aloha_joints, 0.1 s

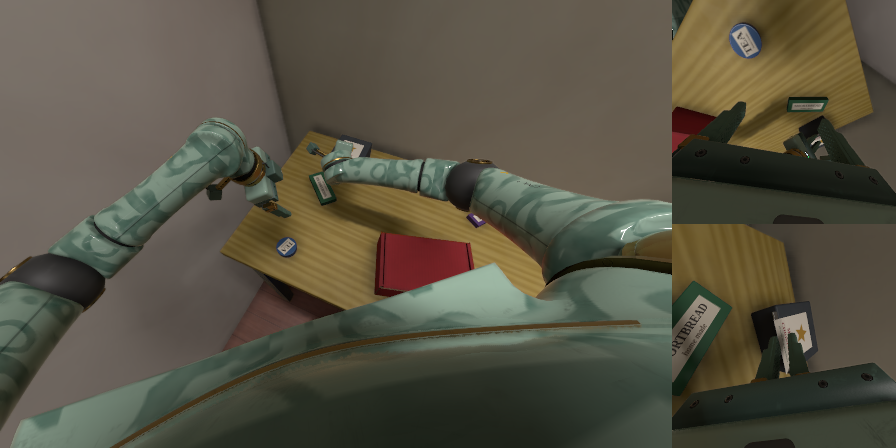R joints 56 23 -79 72 23 -78 -144, 635 -202 882, 75 -29 -60, 47 -40 79, 12. L joints 58 20 -64 98 85 -99 2, 475 9 969, 18 -32 -93, 98 -4 20, 101. Torso joints 398. Base. Camera 110 -20 1417, 47 -15 -87, -30 -95 0
[1.005, 0.349, -1.111, 1.709, 1.489, -1.733, 0.030, 0.92, 0.975, 0.397, -1.378, 1.256, 0.407, -1.369, -2.518, 0.11, 0.398, 0.000, 0.000, 0.000]

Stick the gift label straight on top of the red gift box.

[1.005, 0.349, -1.111, 1.709, 1.489, -1.733, 0.031, 0.92, 0.977, 0.400, -1.376, 1.260, 0.411, -1.372, -2.520, 0.11, 0.398, 0.000, 0.000, 0.000]
